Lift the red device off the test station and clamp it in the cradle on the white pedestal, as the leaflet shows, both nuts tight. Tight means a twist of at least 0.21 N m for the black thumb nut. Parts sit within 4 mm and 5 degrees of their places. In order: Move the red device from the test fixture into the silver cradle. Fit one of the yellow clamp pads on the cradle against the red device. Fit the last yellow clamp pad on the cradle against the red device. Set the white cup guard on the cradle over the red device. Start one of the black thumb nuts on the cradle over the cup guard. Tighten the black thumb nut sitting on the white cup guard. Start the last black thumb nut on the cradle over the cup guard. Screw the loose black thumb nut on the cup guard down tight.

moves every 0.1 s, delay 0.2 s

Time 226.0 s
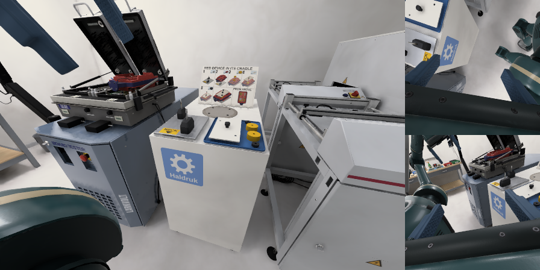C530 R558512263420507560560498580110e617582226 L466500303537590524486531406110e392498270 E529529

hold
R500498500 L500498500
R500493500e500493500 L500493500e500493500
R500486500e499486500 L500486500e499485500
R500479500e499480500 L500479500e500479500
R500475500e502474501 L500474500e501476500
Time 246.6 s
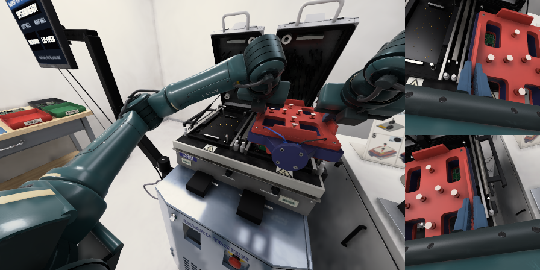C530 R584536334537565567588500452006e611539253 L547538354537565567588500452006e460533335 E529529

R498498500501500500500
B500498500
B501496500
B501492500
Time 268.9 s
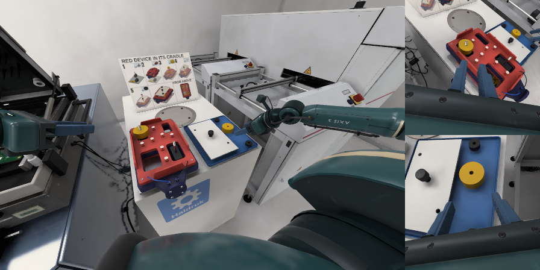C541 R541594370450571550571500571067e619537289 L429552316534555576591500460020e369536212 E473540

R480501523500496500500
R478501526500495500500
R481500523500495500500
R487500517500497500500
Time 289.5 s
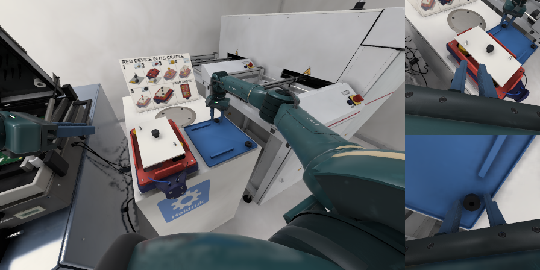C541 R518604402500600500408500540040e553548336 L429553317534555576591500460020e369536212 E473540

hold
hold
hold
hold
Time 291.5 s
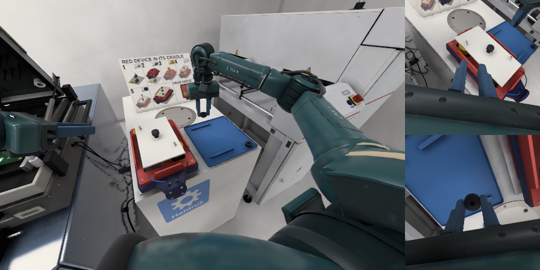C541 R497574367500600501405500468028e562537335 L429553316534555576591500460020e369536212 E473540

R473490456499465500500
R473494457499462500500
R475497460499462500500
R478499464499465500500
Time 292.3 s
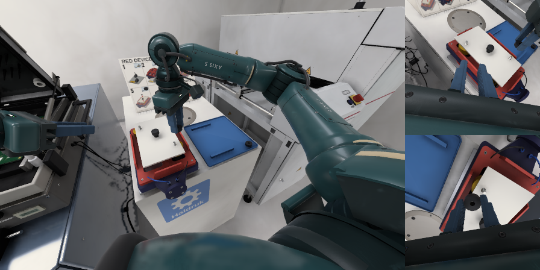C541 R477568334500600501472501404028e549533336 L429553317534555576591500460020e369536212 E473540

R498511498
R500506500
R500501500
hold
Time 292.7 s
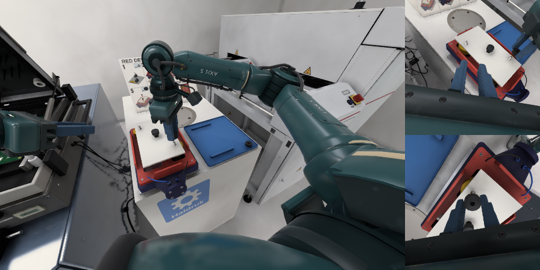C541 R475572331500600500482500402028e548535336 L429553316534555576591500460020e369536212 E473540

hold
hold
hold
R499499500
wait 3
R500504500
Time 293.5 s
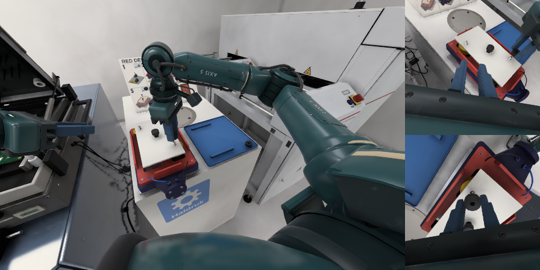C541 R475572331500600500481500402028e548535336 L429553316534555576591500460020e369536212 E473540

R500508499
R500508499
R500505500
hold
hold
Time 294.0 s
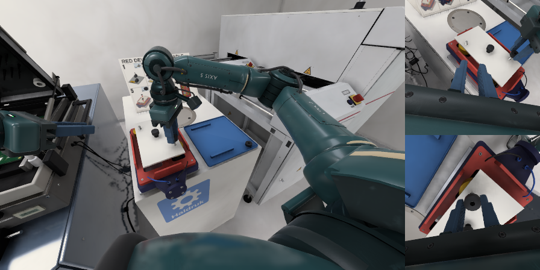C541 R475574331499600500481500402028e549536336 L429553316534555576591500460020e369536212 E473540

hold
R501501500
R501502500
R501505500
R500507500
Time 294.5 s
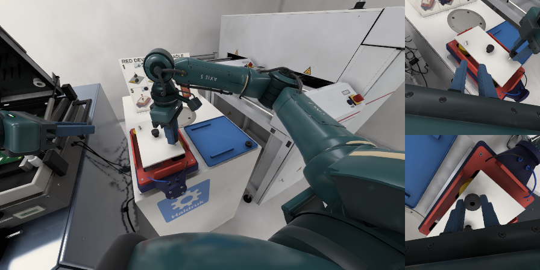C541 R475575331499600500481500402028e549536336 L429553316534555576591500460020e369536212 E473540

R500507500
R501508500500500499500
hold
hold
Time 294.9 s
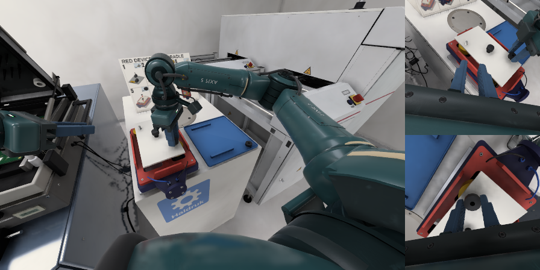C541 R475577331499600500482500402028e549538336 L429553316534555576591500460020e369536212 E473540

hold
R501501500500523499500e502497500
R501501500500546499500
R501501500500556499500
R501501500500557499500
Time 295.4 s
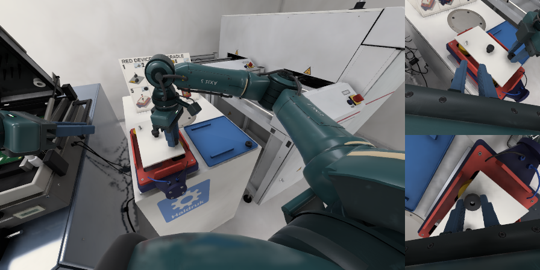C541 R475578331500600500461500408028e549537336 L429553317534555576591500460020e369536212 E473540

R501501500500557499500
R501501500500557499500e502496500
R501501500500557499500
R501501500500557499500
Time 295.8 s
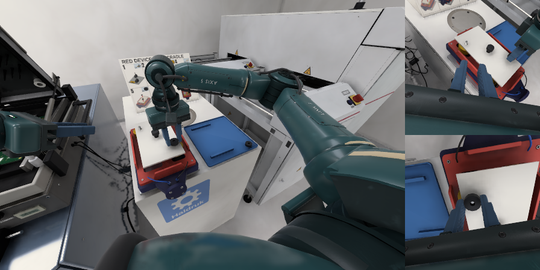C541 R475578331499600500406499466028e549536336 L429553316534555576591500460020e369536212 E473540

R501501500500556499500
R501501500500556499500e500494499
R501501500500557499500
R501501500500557499500
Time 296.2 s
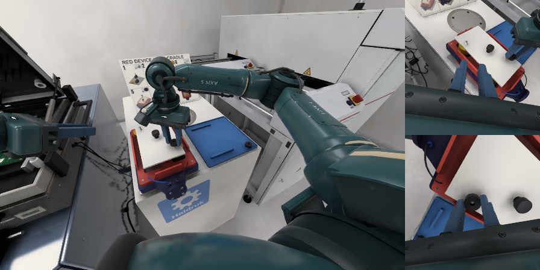C541 R475578331499600500411499546028e550535336 L429554316534555576591500460020e369537212 E473540

R501501500500557499500
R501501500500557499500
R501501500500556499500
R501501500500556499500
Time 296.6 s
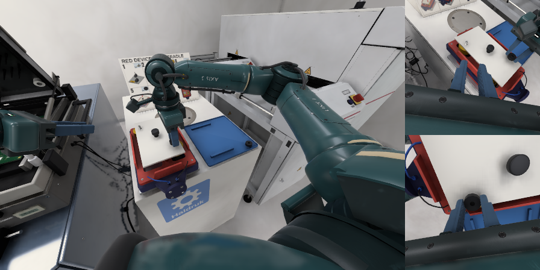C541 R475577331499600500473499596028e550533336 L429552317534555577591500460020e369536213 E473540

R501501500500557499500
R501501500500557499500e500492499
R501501500500557499500
R501501500500557500500
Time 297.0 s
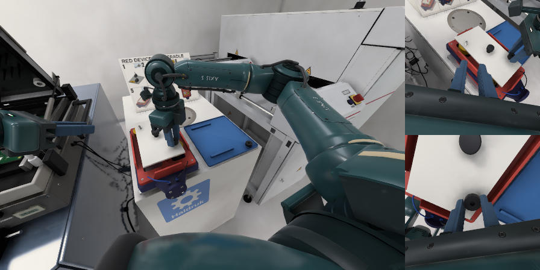C541 R475577331499600500553500585028e550531335 L429552317534555576591500460020e369536213 E473540

R501501500500557500500
R501501500500556499500
R501501500500556499500
R501501500500557500500
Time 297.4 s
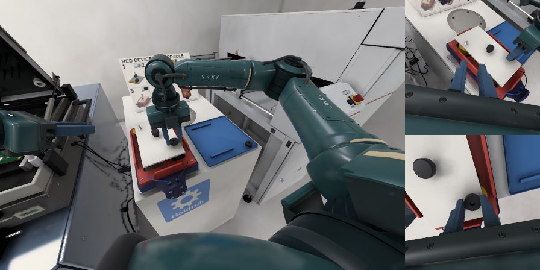C541 R475577331499600501598500519028e550529335 L429553317534555576591500460020e369536213 E473540

R501501500500557500500
R501501500500557499500
R501500500500557500500e500491498
R501500500500553500500
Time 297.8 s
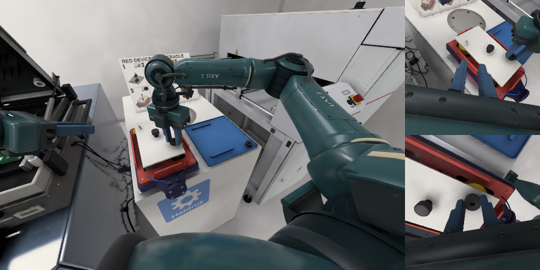C541 R475577331500600500581501441028e550527335 L429553317534555576591500460020e369536213 E473540

R501500500500533499500
R501500500500513500500
hold
hold
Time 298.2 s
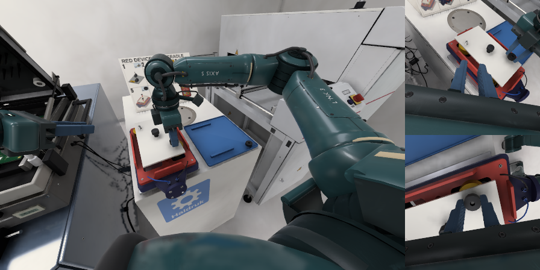C541 R475577331500600500533500406028e551525334 L429552316534555576591500460020e369536213 E473540

R501501500500476499510
R501501500500453499509
R501501500500443500500
R500500500500442500500
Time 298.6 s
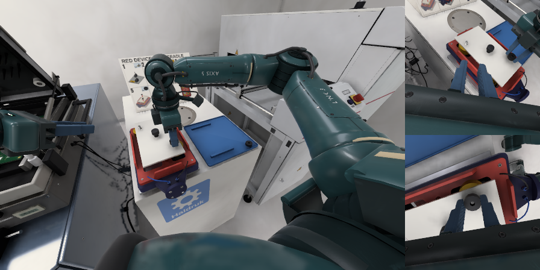C541 R475578331500600500552500414033e550526335 L429552317534555576591500460020e369536213 E473540

R500500500500442500500
R499500500499443500500
R500500500499443500500
R500500500500443500500e500503501
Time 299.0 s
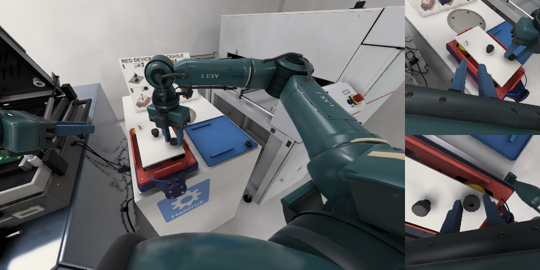C541 R475578331500600500598500481037e550529335 L429552316534555576591500460020e369536213 E473540

R500500500500443501500
R500501500500443500500
R500501500500443500500
R499500500500443500500
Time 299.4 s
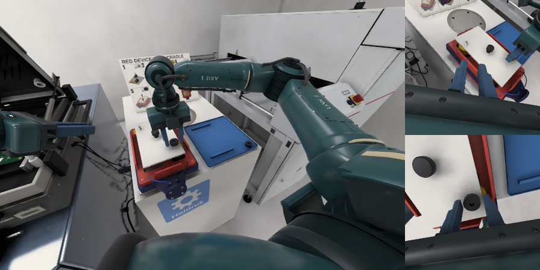C541 R475579331500600500580500560037e550532336 L429553317534555576591500460020e369536212 E473540

R500500500499443500500
R500501500499443500500
R500500500500442500500e501501500
R500500500500442500500
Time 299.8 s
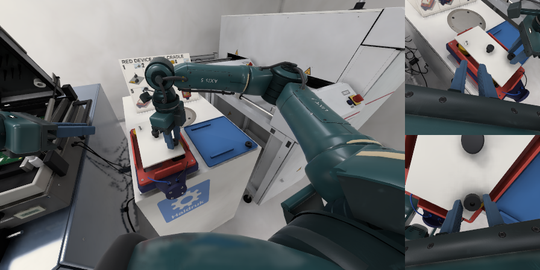C541 R475579331500600500510500599037e550534336 L429553316534555576591500460020e369536212 E473540

R500500500500443500500
R500500500499443500500
R500501500499443500500
R500501500499443500500
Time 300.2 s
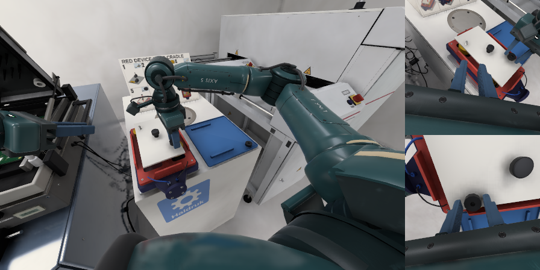C541 R475578331500600501433500574037e550534336 L429553316534555576591500460020e369536212 E473540

R500501500500443500500
R500500500500443501500
R500500500500443500500e501500500
R500500500500443500500
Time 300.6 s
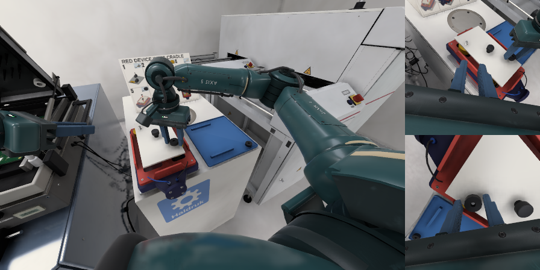C541 R475579331500600500401500511037e549536336 L429553317534555576591500460020e369536212 E473540

R500500500499443500500
R500501500499443500500
R500501500500443500500
R500500500500446500500
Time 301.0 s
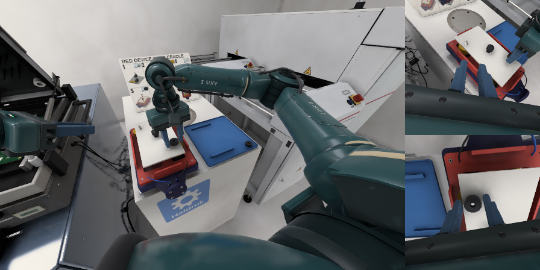C541 R475579331500600500432500426037e549537336 L429553316534555576591500460020e369536212 E473540

R500500500500466500500
R500500500500487500500
hold
R500500500
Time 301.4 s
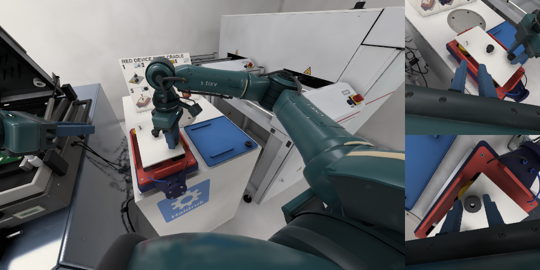C541 R475579331500600500486500401037e549538336 L429553317534555576591500460020e369536212 E473540

R500500500500504500463
R500500500500523500500
R500500500500545500500
R500500500500555500500e502495500
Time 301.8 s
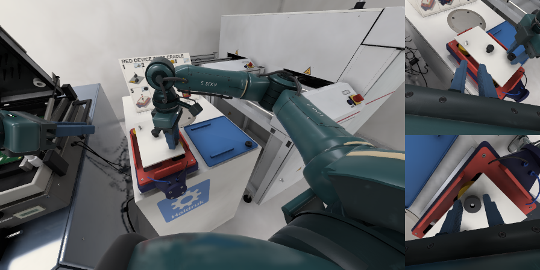C541 R475579331500600500482500402030e549538336 L429553316534555576591500460020e369536212 E473540

R500500500501557500500 Le500500500
R500500501501557500500
R500500501500557499500
R501500501500557499500e502495500
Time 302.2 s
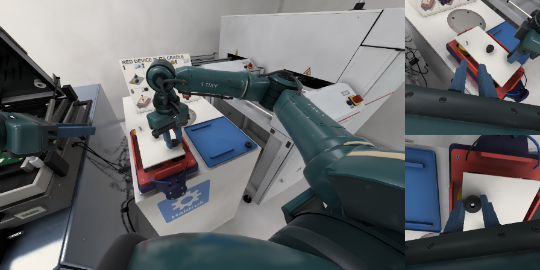C541 R475579331499600500418500443028e549537336 L429553316534555576591500460020e369536212 E473540

R501500501500558499500
R501500501500558499500
R501500501500558499500
R501500501500557499500e500493499
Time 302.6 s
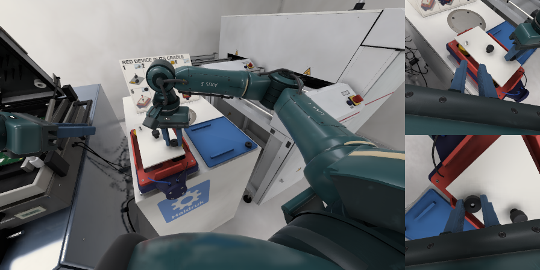C541 R475580331499600500403499522028e550537336 L429554317534555576591500460020e369536212 E473540

R502500501500557499500
R502500501500557499500
R502500501500558499500
R502500500500558499500
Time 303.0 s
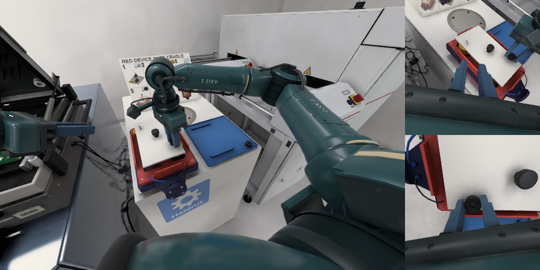C541 R475579331499600500451499587028e550533336 L429552317534555577591500460020e369536213 E473540

R502500500500557499500
R502500500500557499500
R502500500500557499500
R502499500500557499500
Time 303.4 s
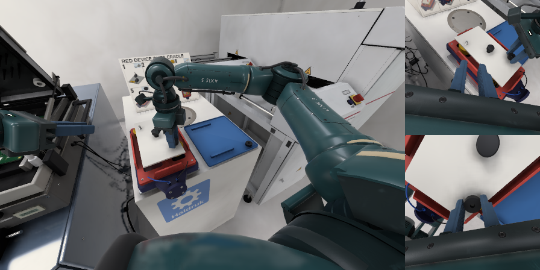C541 R475579331499600501531500595028e550532336 L429553317534555576591500460020e369536212 E473540

R502499499500558499500e500492499
R502499499500558499500
R502499499500557499500
R502499499500557500500
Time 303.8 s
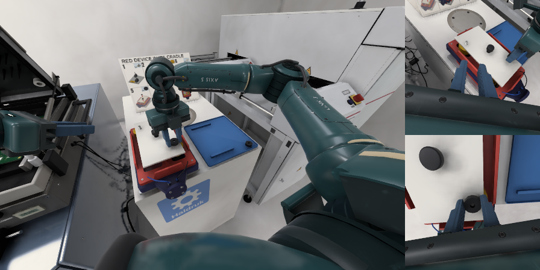C541 R475579331499600501592500540028e550530335 L429553316534555576591500460020e369536212 E473540

R501499499500557500500
R501499499499557499500
R501499499500557500500
R501499499500557500500e500490498
